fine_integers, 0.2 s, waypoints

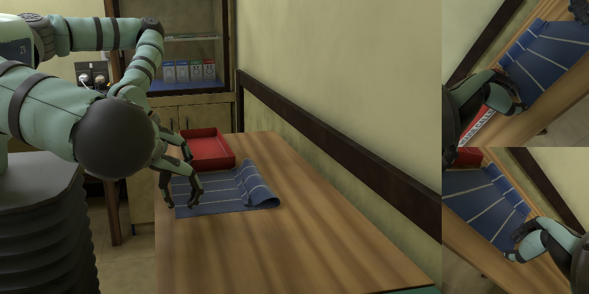R 406 -95 826, 0 0 -100, 100 0 0, 25, tips 13 21 104, 18 58 105, 3 58 105. L 402 92 825, 1 0 -100, -100 0 -1, 25, tips 13 -21 105, 18 -58 105, 3 -58 105. Base. Camera 389 -828 1191, 13 94 -32, 99 -15 -3
40585,-9500,82587,22209,22182,52,2507,1280,2057,10445,1771,5823,10521,329,5826,10516,40234,9246,82543,-22237,22134,-104,2500,1255,-2062,10462,1760,-5810,10525,334,-5835,10515,0,0,0

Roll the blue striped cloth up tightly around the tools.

40730,-9463,81275,22148,22135,142,2560,1268,2006,10457,1765,5797,10550,334,5786,10524,40035,9221,81301,-22182,22102,-142,2537,1252,-2073,10462,1754,-5881,10469,331,-5829,10519,-9,-2,0
